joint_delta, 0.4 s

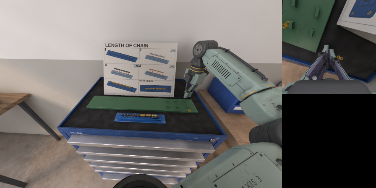R joints 78 108 -74 85 107 -106 -96, 677 -281 18, 2 1 -100, 95 31 2, 1. Torso joints 570. Base. Head -1 37. Camera 243 -2 353, 80 -2 -60, -2 -100 0

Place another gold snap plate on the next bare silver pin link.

R510502526511515495432499 T501 B500500500
